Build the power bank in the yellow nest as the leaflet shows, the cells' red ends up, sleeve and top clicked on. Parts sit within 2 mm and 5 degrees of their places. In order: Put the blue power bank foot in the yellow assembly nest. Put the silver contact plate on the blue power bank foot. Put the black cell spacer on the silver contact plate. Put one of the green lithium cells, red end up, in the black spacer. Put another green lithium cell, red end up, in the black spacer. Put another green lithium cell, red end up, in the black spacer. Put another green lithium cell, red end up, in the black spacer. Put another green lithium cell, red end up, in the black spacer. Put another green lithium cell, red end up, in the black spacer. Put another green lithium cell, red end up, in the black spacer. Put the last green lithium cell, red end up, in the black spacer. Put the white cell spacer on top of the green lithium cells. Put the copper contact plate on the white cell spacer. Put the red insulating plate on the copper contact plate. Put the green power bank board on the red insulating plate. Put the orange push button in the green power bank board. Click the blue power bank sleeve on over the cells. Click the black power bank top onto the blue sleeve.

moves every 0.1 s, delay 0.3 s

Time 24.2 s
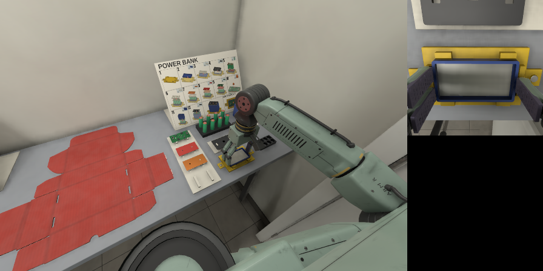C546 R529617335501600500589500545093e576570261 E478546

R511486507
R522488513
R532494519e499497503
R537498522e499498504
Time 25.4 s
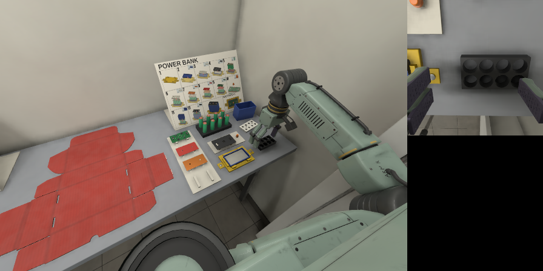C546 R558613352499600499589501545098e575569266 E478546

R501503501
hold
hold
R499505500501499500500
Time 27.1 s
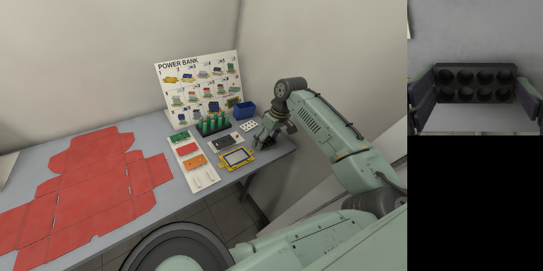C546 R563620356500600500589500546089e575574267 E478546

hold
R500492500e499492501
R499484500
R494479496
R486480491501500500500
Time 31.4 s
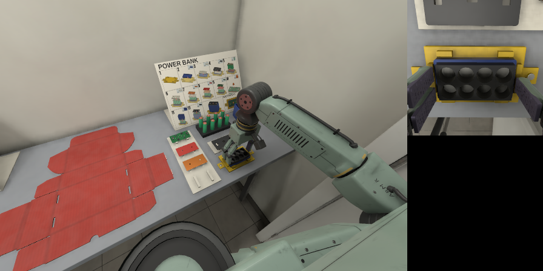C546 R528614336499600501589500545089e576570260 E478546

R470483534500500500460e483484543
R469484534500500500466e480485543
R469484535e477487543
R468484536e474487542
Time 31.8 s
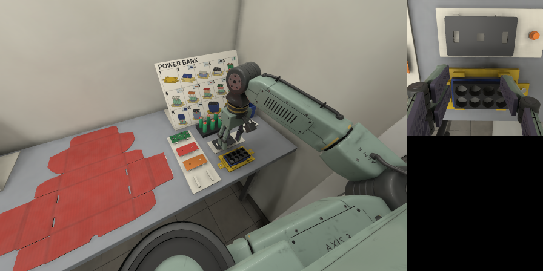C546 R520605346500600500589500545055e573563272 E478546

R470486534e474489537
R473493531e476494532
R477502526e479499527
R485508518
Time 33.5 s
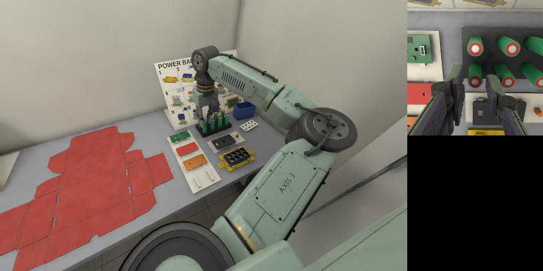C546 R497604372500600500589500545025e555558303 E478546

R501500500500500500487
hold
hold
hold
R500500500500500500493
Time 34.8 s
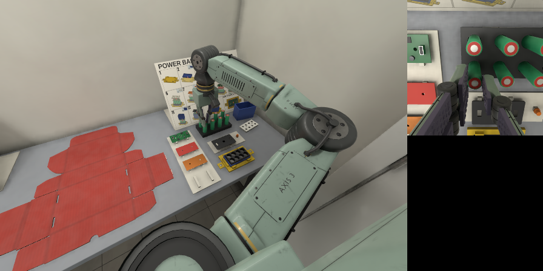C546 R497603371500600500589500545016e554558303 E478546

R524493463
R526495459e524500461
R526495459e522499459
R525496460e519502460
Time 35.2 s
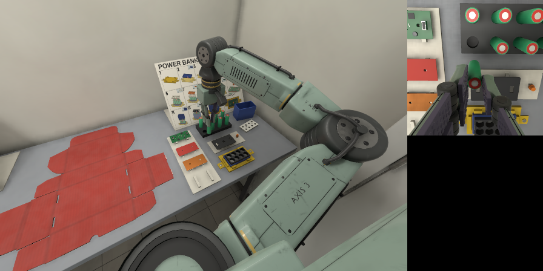C546 R503596362500600501589499545016e559555296 E478546

R525497462e516496456
R522501466499501500500e511489456
R517506474e508494465
R510510484
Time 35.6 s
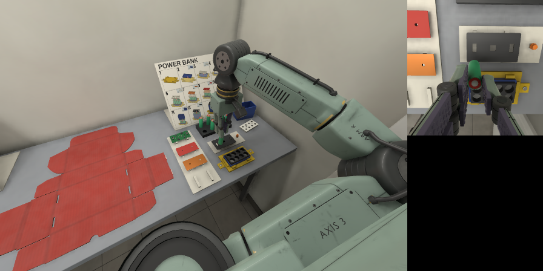C546 R513594347500600501589499545016e568555278 E478546

R505510493
R502506498
R500502499
hold
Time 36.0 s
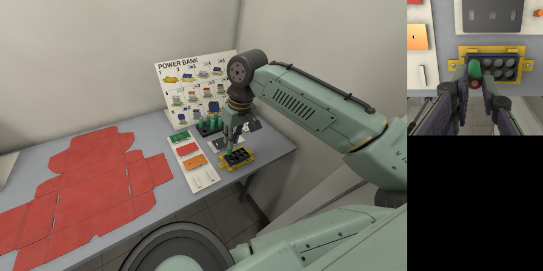C546 R520597335500600501589500545016e572554263 E478546

hold
R500501501500500499500
R500502501
R499503500
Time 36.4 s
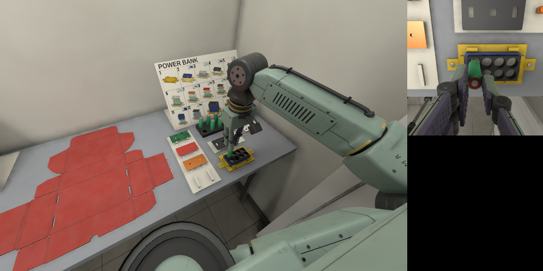C546 R520598334500600500589499545016e573555263 E478546

R500504500
R500507500
R500508500
R500507500
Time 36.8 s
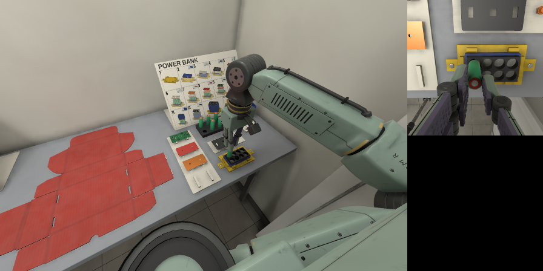C546 R520599334501600500589499545016e573555263 E478546

R500506500
hold
R500501500
hold
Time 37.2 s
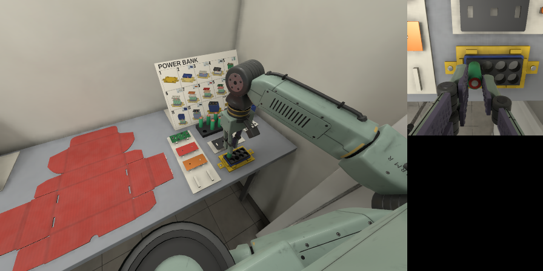C546 R520602335501600500589499545016e573556263 E478546

hold
R500500500501500500510
R500500500501500500507
hold
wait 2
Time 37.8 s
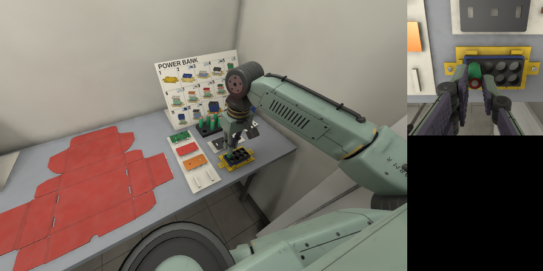C546 R520603334501600501589498545017e573557263 E478546

hold
R499489502500500500503
R497480507e494487508
R493482521e490485521
R488490535499500500500e487490535
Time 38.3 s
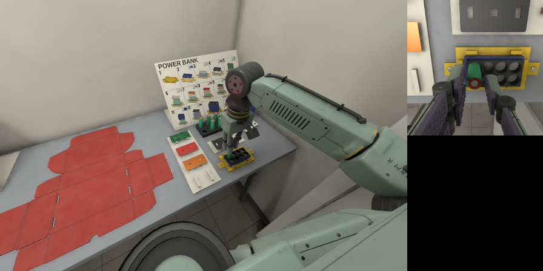C546 R520603335501600501589498545023e573557263 E478546

R484497545e484494544
R483501549e481497545
R482502550501499500500e479499544
R483503547501499501500e478502541
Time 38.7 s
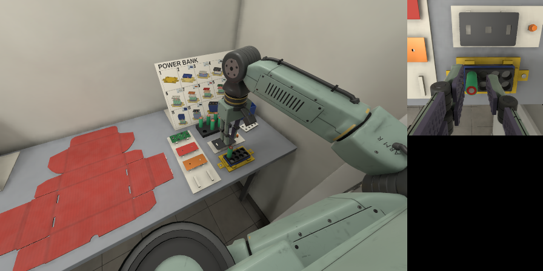C546 R518596341501600501589498545026e570552272 E478546

R485504544e478502536
R487506536e481503529
R491508525501500500500
R495511515
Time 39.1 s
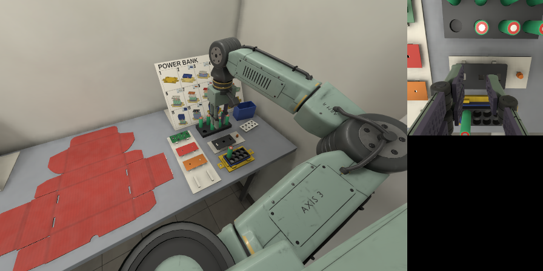C546 R510597364500600500589500545026e561552291 E478546

hold
R500502501
hold
hold
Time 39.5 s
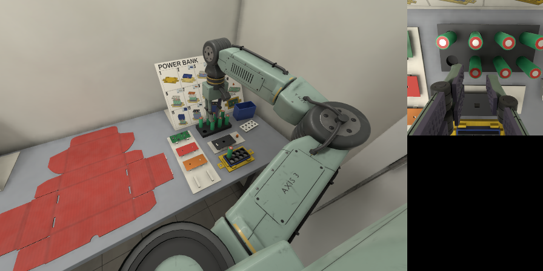C546 R506600376500600500589500545026e554554301 E478546

R500507501
R500512500
R500511500
R500507500
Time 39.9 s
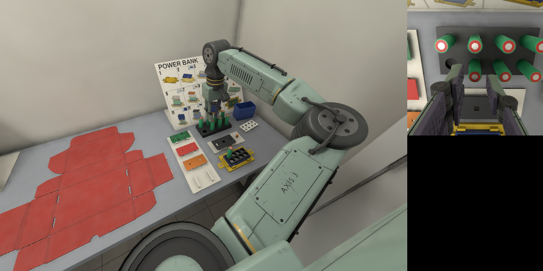C546 R506601376500600500589500545026e555554301 E478546

R500503500
hold
R501500500500500500486
hold
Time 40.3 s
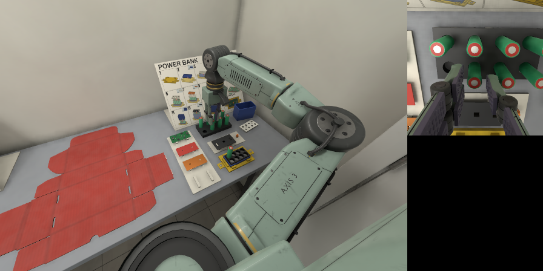C546 R506605376500600500589500545026e555556301 E478546

R500500500
hold
hold
hold
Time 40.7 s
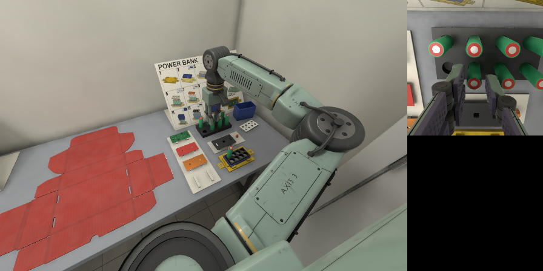C546 R506605376500600500589500545024e555557301 E478546

R500500500500500500494
hold
hold
hold
hold
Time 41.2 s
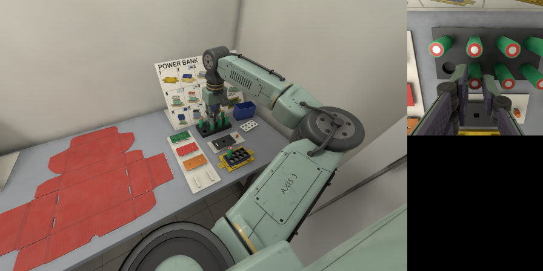C546 R506605376500600500589500545016e555557301 E478546

R500492500
R501484498e498490498
R505480491e502487491
R510482481e510491482
R516487470e518495472
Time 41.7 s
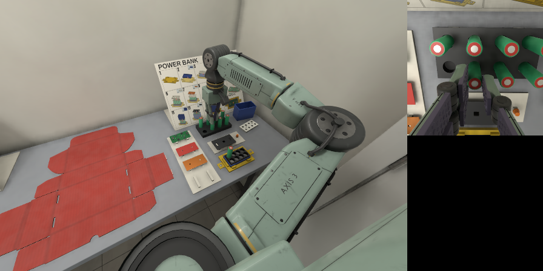C546 R506603376500600500589500545016e555556301 E478546

R521492461e522497465
R523495457e523499460
R522496458e521500459
R522497459e518501459
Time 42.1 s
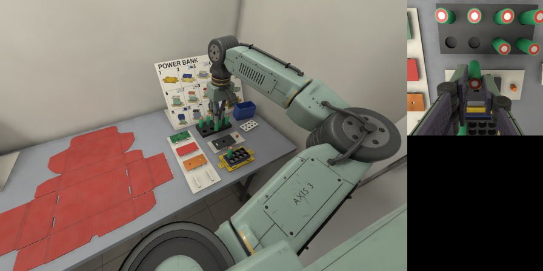C546 R511596366500600501589499545016e559552294 E478546

R522497459499501500500e516503459
R516501465e512505466
R512506471e509506472
R506510482
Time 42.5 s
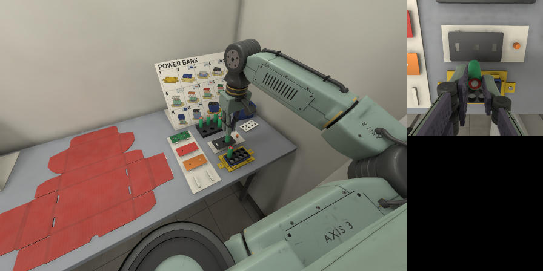C546 R521594348500600501589499545016e568552275 E478546

R502510492
R501506498
hold
R500500500
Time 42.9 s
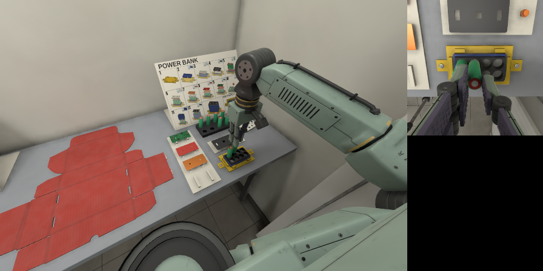C546 R525597337500600501589500545016e573554263 E478546

hold
hold
R500501500501500499500
R500502500
R500503500
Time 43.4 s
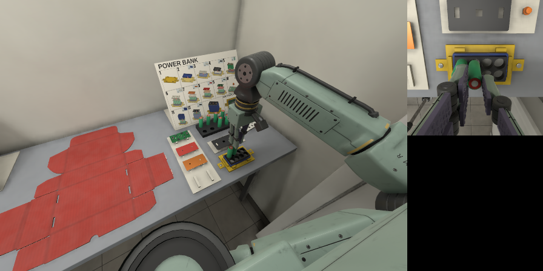C546 R525598337500600500589500545016e573555262 E478546

R499504500
R499506500
R500506500
hold
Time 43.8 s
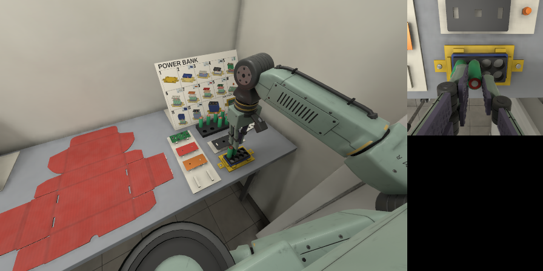C546 R525599337501600501589498545016e573555262 E478546

hold
R500500500
hold
R500500500500500500510
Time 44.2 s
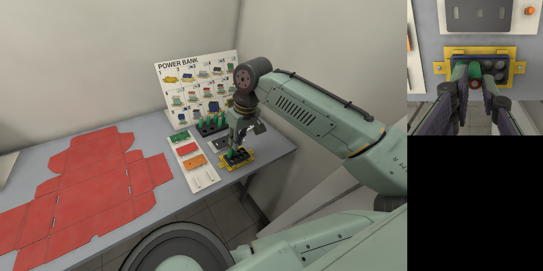C546 R525601337501600501589499545016e573557262 E478546

R500500500500500500507
hold
hold
hold
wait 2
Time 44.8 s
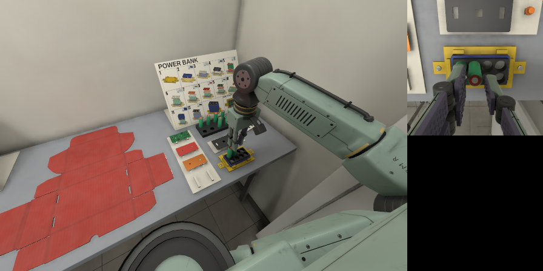C546 R525601337501600501589499545026e573557262 E478546

hold
R499491505500500500503
R497484513
R493487526e490488525
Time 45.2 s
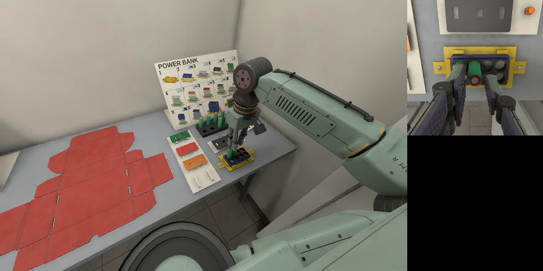C546 R525601337501600501589499545023e573557262 E478546

R490494539e487491536
R489499547e484495543
R488502549500499500500e482500544
R488502550e479500543
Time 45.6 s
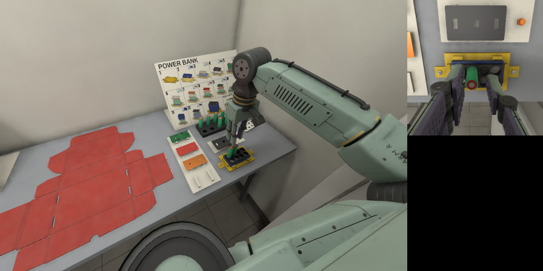C546 R524596343501600501589499545026e571554268 E478546

R488502548500500500500e478501539
R490503544e478501535
R491506537501500500500
R494509524
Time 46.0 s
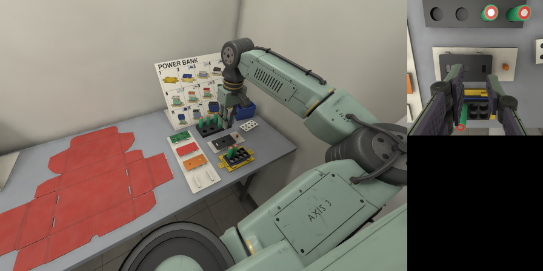C546 R519597364501600500589500545026e563553287 E478546

R497510514
R499507506
hold
hold
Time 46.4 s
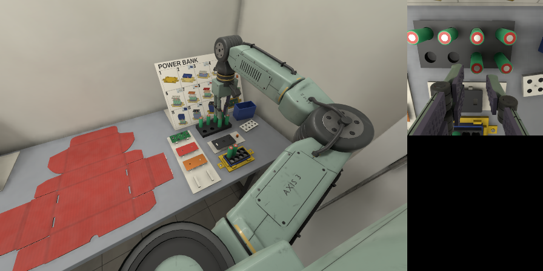C546 R515599379500600499589500545026e555554300 E478546

hold
R501506500
R501511500
R500511500
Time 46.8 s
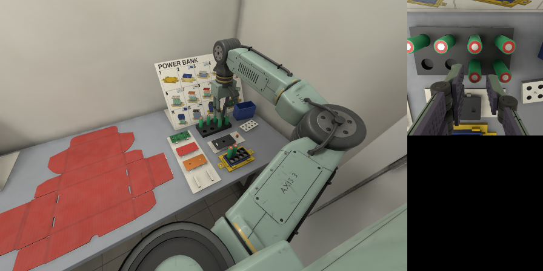C546 R515601381500600500589500545026e555555301 E478546

R500507500
hold
R500501500
R500500500500500501486
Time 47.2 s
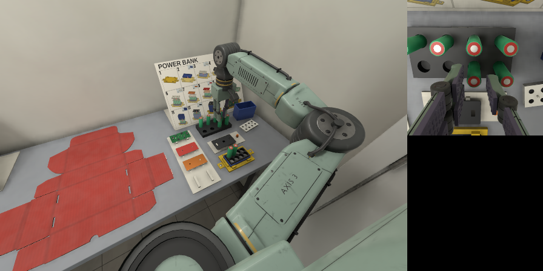C546 R515604381501600500589499545026e556557301 E478546

hold
R500500500500500500500
hold
hold
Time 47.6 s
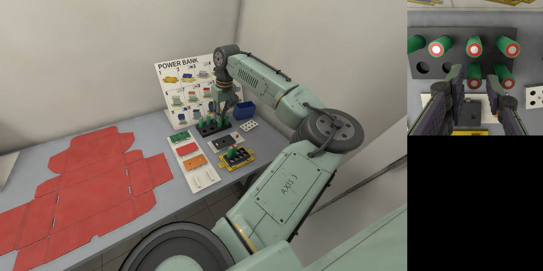C546 R515605381500600500589500545026e556558301 E478546

hold
R500500500500500500494
hold
hold
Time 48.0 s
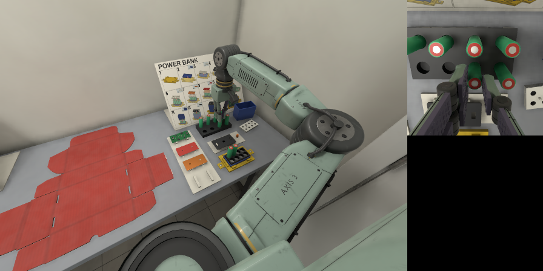C546 R515605381500600500589500545016e556558301 E478546

hold
hold
R500492500e498492499
R501484498
R504480490
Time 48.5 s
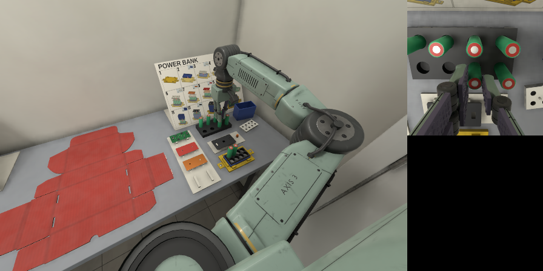C546 R515605381500600500589500545016e556558301 E478546

R509482480
R513488468
R516492459e522495463
R518495455e522496459
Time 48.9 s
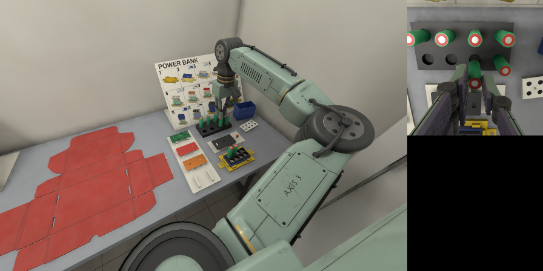C546 R516598378500600501589500545016e556554299 E478546

R518495455e520498459
R518496456e518501459
R517497457e515501459
R513502463
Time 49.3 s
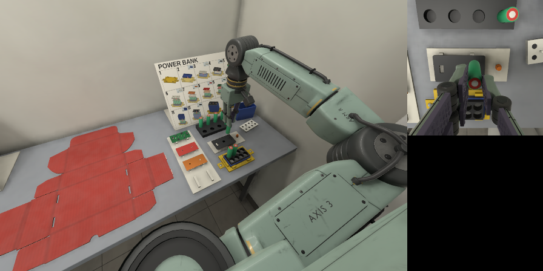C546 R523595360500600501589499545016e565552284 E478546

R509506470
R504509481
R501510491
R500507497
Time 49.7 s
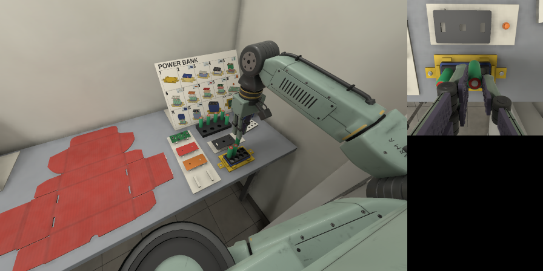C546 R529595343500600501589499545016e571553267 E478546

hold
hold
hold
R500501501501501499500
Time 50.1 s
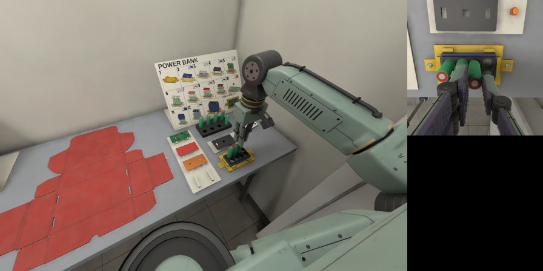C546 R530598339500600500589500545016e573556262 E478546

R500502501
R500503500
R500504500
R500505500
R500505500
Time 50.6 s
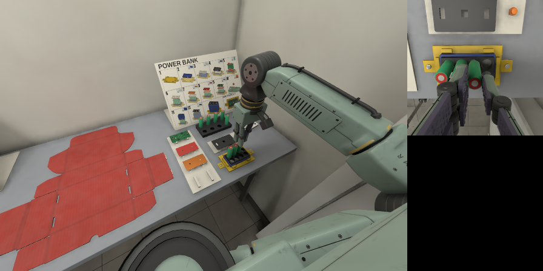C546 R530599340501600501590499544016e573556262 E478546

R500503500
hold
hold
R500500500
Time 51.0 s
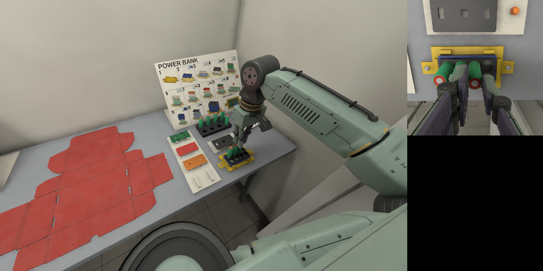C546 R530601339501600501590499544016e574557262 E478546

R500500500500500500510
R500500500500500500507
hold
hold
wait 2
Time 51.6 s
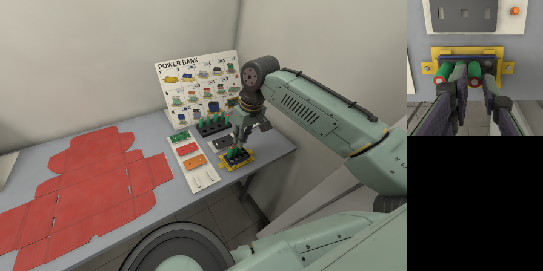C546 R530601339501600501590499544021e574557262 E478546

R499492506500500500503e497492505
R498484514
R496487528
R495494541
R493499548499499500500e484496543
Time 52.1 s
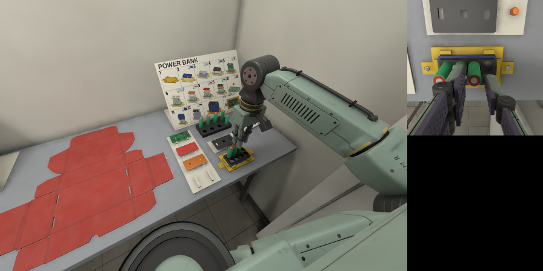C546 R530601340501600501590499544023e573556263 E478546

R493501551e481497544
R493502552e479500543
R493503550501500500500e478502540
R493504545e478502536
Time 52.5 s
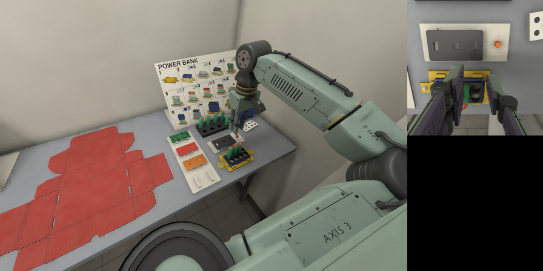C546 R528596356500600500589500545026e568554278 E478546

R495505538
R497508526
R498511515
R499508507
